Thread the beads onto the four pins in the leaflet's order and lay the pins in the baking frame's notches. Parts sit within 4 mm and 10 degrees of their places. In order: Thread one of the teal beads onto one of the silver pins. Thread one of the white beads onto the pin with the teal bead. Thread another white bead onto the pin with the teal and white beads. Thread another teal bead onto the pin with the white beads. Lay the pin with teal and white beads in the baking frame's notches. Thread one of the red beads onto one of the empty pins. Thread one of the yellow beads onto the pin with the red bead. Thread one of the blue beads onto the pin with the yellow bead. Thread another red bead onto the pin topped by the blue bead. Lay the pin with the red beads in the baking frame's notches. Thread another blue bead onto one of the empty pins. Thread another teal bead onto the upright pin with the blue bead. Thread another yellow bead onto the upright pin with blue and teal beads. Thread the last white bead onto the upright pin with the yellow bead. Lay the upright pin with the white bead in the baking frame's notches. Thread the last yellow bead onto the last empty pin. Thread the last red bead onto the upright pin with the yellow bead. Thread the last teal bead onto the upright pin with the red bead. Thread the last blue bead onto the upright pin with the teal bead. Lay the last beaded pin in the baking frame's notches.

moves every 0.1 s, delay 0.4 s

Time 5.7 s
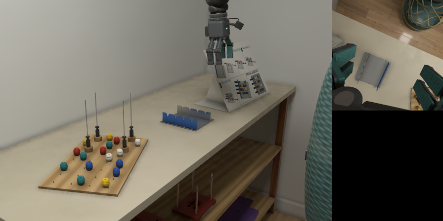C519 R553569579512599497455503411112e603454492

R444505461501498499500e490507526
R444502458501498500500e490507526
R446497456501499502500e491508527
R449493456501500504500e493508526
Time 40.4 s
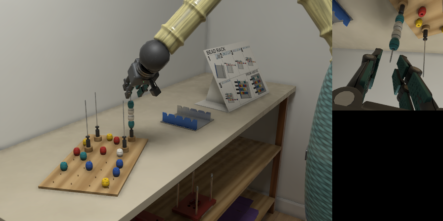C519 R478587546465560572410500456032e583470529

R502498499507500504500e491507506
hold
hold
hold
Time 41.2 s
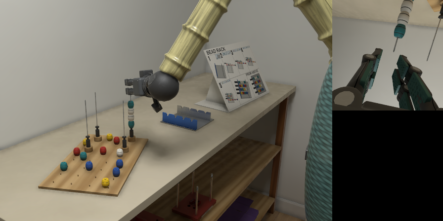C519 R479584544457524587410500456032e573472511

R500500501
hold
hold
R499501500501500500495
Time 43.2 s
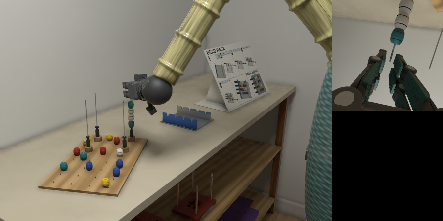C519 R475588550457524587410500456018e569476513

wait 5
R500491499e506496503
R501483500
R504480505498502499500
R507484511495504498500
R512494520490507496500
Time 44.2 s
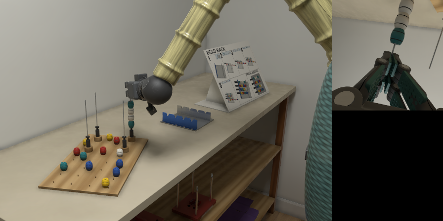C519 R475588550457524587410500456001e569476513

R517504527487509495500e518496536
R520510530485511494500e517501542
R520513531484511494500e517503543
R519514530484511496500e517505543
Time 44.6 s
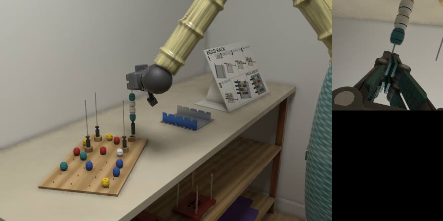C519 R476581552460528587409500459001e575472516

R519513530484511497500e518507543
R520513531483511497500e520509544
R520513531483511497500e521511545
R520513530484511498500e521513544
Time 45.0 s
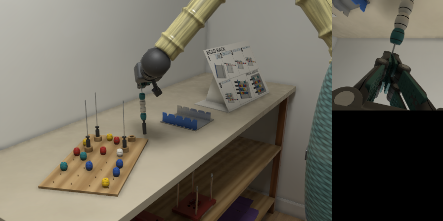C519 R484585564476549584404500473001e582472533

R520513530484511499500e523515543
R520513530483511500500e524516543
R519513530483511501500e525518543
R519513530484511501500e526520541
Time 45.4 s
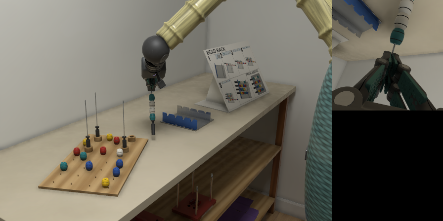C519 R493591578492569572401500489001e590476552

R519513530484511501500e528522539
R519513530483511502500e530524539
R519512530484511503500e531525537
R519512530484511504500e532526535
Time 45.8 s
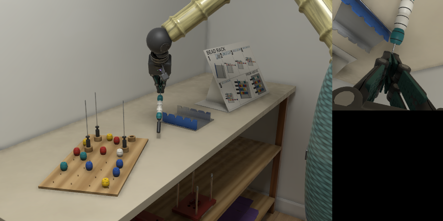C519 R501597591503585553400500506001e601483570

R519512529484511505500e533527533
R518512529485510505500e532527531
R517512528486510505500e532528528
R516510526487510506500
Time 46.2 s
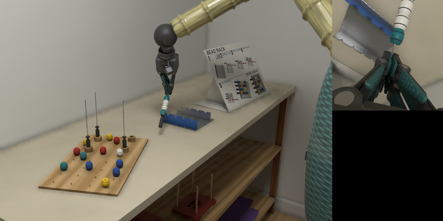C519 R509602604507595530402500522001e613493587

R515509523488509506500
R513508521489507505500
R512507519490507505500
R510506516492506505500e521520513
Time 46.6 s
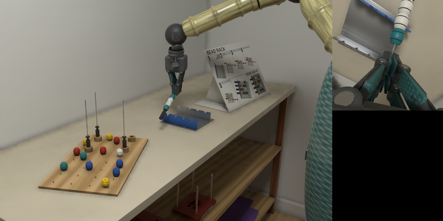C519 R517608617503600507407500537001e627505601

R509505514493505504500e518519512
R507505511495504503500
R505504509496504503500
R504502507497503503500
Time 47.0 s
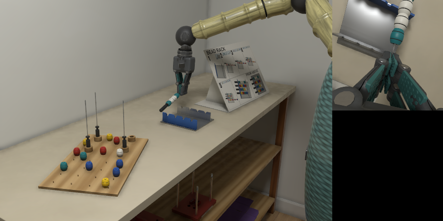C519 R523612626495599490412500548001e637514608

R504501505497502502500
hold
hold
hold
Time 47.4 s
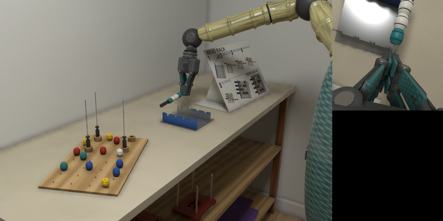C519 R526615632489598482416500554001e644521612

hold
hold
hold
R500508497
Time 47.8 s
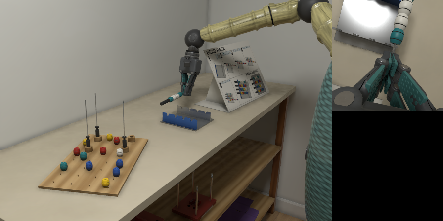C519 R527615633487597480417500556001e646522613

R501517494
R501525493e499509503
R501526495500501500500e498511504
R501521497
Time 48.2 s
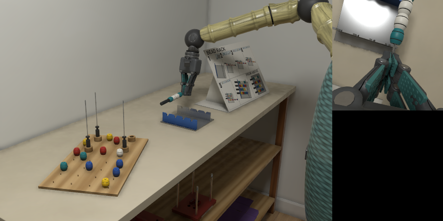C519 R527615633487597480417500556001e646522613

R500513498
R500509499
R500506499
R500504500
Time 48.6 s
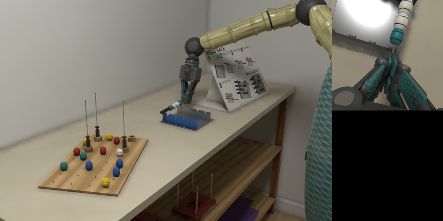C519 R528625631487597480417500556001e644525614

R501501501
R502500502
R502500502
R502500503
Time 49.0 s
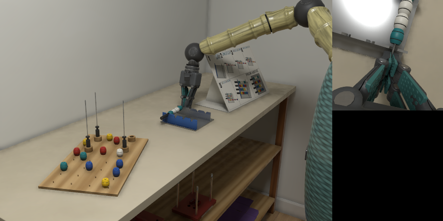C519 R528630631487597480417500556001e643527614

R502500502500500500514
hold
R500500501
hold
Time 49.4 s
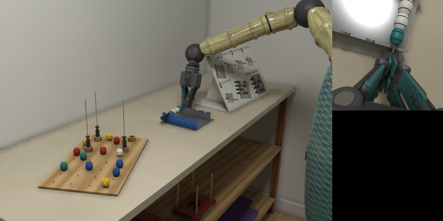C519 R528630631486597480417500556001e644527615

hold
hold
hold
R500488499
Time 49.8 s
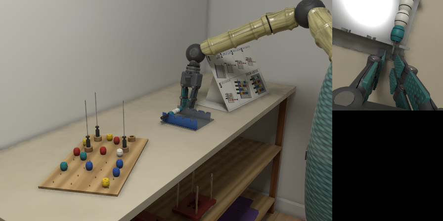C519 R529631632486597480417500556020e644528615

R500473499e507491497
R500457498e510488496
R501449498e510484494
R499445497501499500500e507480492
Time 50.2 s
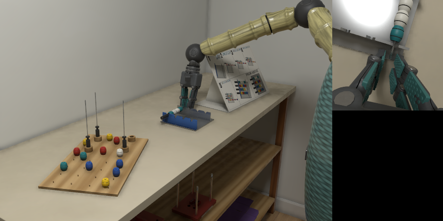C519 R529631632486597480417500556020e644527615

R496446494501497499500e502480491
R488454484501493499500e491481490
R480464473501489499503e481482490
R474479465502485498500e472484490
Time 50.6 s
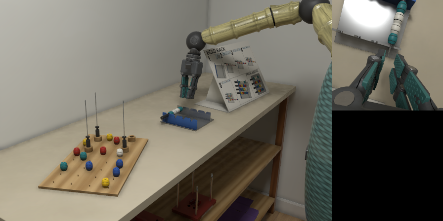C519 R529615632486597480417500556020e648522613

R471491460503482498500e466488490
R469497458503482498500e465491490
R469497458503482499503e464491489
R469498459503482500500e465491488
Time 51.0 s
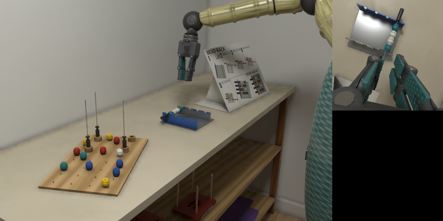C519 R524595626489597480412499548022e645514609

R470498458503482500500e465493487
R469498458503481500500e465494486
R469497459503481500503e465495485
R470498459503482501500e466496485
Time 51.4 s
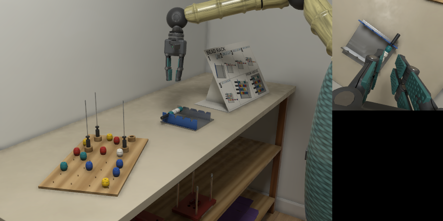C519 R511592608496598483403500523026e630509604

R470498459503482501500e466496484
R470498459503482501500e465497482
R469498458503482501504e466498481
R469498459503482501500e467499481
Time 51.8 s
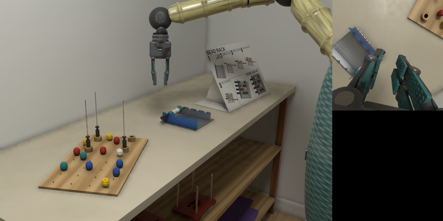C519 R498591590501599487400500495029e615506598

R470498459503482502500e467499480
R470498459503482502500e468500479
R469499459503482502500e468502478
R470506461502483502500e469505480
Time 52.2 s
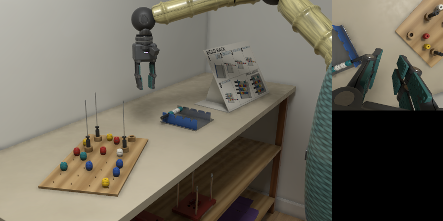C519 R484590572503600493405500468033e599505590

R473515465502484502503e471509483
R481530475501488502500e476514489
R489541484501493502500e482517496
R495538494e488516501
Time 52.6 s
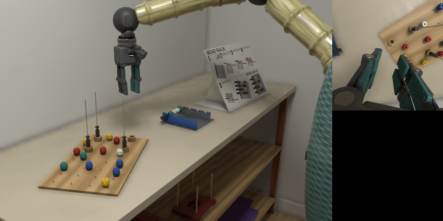C519 R471590555502600498418501443033e585505580

R499527498
R501514500
hold
hold
